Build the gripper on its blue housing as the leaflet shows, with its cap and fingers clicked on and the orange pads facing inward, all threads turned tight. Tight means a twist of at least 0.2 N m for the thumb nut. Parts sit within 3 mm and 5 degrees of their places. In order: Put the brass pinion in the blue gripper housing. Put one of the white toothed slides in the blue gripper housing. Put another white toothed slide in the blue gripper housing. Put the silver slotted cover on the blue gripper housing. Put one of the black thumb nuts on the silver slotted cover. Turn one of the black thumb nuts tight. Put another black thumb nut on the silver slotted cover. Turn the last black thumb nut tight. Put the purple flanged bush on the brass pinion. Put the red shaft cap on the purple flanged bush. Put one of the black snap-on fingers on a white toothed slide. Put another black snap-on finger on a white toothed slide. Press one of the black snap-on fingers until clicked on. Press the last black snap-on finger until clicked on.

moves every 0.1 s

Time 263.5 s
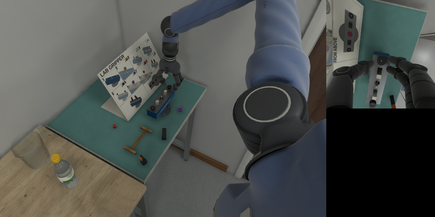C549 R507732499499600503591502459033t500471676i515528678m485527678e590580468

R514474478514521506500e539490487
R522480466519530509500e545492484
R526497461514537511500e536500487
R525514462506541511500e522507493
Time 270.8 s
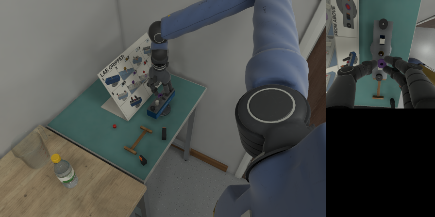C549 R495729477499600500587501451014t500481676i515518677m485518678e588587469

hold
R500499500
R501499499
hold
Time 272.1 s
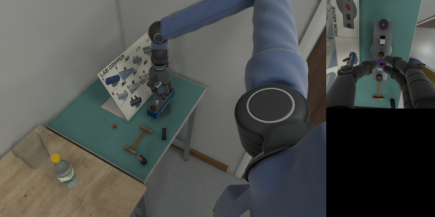C549 R495729478499600500587501451014t500481676i515518677m485518678e588587469

R505501510499501499500
R504501507
R502502504
R502503500
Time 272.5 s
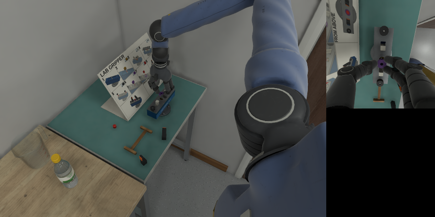C549 R496730482500600499587499450014t500481676i515518677m485518678e588587469

R501503498
R501502499501500500500
R501501499
hold
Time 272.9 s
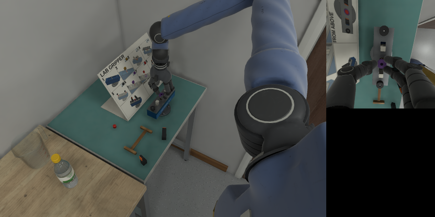C549 R496732482500600500587500450014t500481676i515518677m485518678e587587469

hold
hold
hold
hold
R501498499
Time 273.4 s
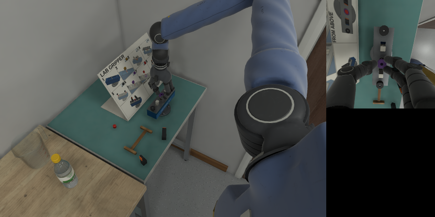C549 R496732482500600500587500450014t500481676i515518677m485518678e587587469

hold
hold
R501503498
R501508498
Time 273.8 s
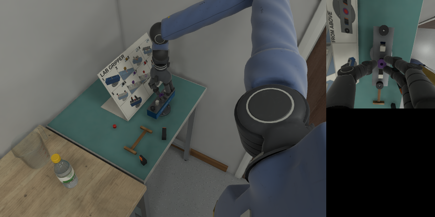C549 R496733482500600500587500450014t500481676i515518677m485518678e587587469

R501509499
R501506499
hold
hold
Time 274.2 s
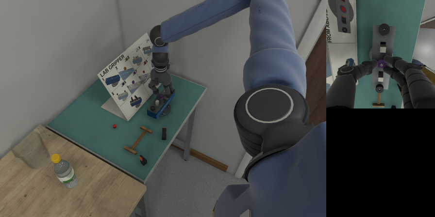C549 R496736482500600500587500450014t500481676i515518677m485518678e585588469

hold
Rt500502500i500498500m500499500
Rt500501500i500500501m500501500
Rt500499500i500502500m500502500
Rt500497500i500503500m500503500
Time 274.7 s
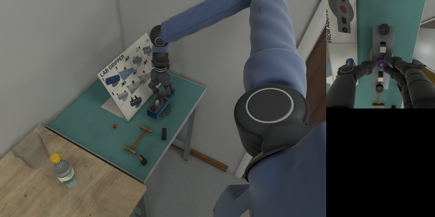C549 R496736482500600500587500450016t500480676i515518678m485519678e585588469

Rt500496500i500504500m500504500
Ri500503500
Rt500498500i500503500m500503500
Rt500498500m500502500
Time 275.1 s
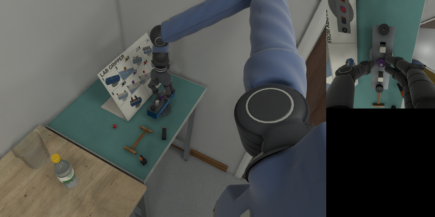C549 R496736482500600500587500450023t500476676i515522678m485522678e585588469

Ri500502500
Rm500501500
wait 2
R499492498501500501500
R497481497503500502500e509500498
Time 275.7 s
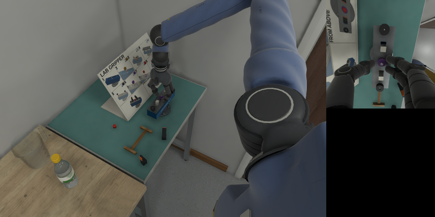C549 R496734482499600501587501450026t500475676i515524678m485524678e586587469

R492473493508501504500e513498497
R485469488515502507500e515497496
R476469482517503509500e507498498
R469473478515504509500e494504502
